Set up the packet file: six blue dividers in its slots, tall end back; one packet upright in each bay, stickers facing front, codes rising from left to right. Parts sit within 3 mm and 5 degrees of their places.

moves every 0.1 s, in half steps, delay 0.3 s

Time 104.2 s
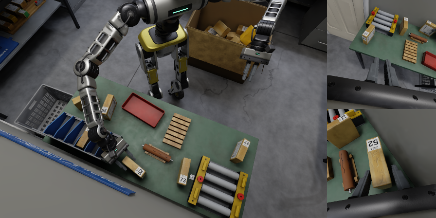C567 R471731278556568453435500424048e423679372 L600680365482568429403500525014e642649468

hold
R500500500500500500495
hold
R499500501500500500495
hold
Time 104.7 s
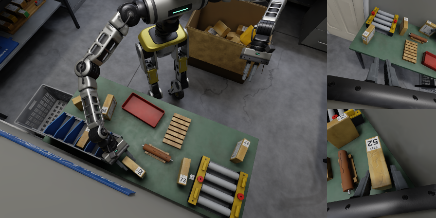C567 R471731278556568453435500424038e423679372 L600680365482568429403500525014e642649468

R500500500500500500495
hold
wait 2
R500478500
R500454500
R500430500
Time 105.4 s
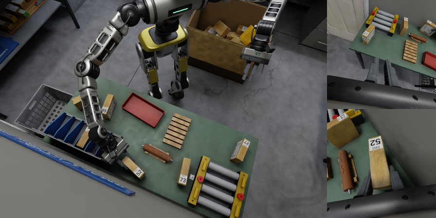C567 R471731278556568453435500424033e423679373 L600680365482568429403500525014e642649468

R500418500
R500424500
R501436501
R506444503500494500500
R511446508500486500500
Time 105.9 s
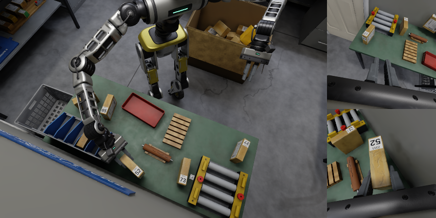C567 R471714278555569453435499424033e419671373 L600680365482568429403500525014e642649468

R523454517499484499500
R534462525499484499500
R544474532500480500500
R552486539501474499500
R569496553501472499500
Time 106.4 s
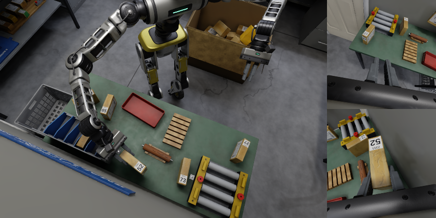C567 R476701282560568459444499417033e418668372 L600680365482568429403500525014e642649468

R582498562500472500500
R589498566500470500500
R589498566500470500500
R589498566500470500500
R587498568501470499500
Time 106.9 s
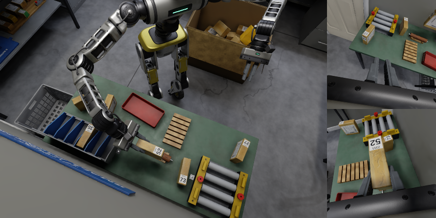C567 R495699296569569476467500406033e420669371 L600680365482568429403500525014e642649468

R586496566501472499500
R582496562500472500500
R564498551499478499500
R544498535499484499500e518502490
R520498517
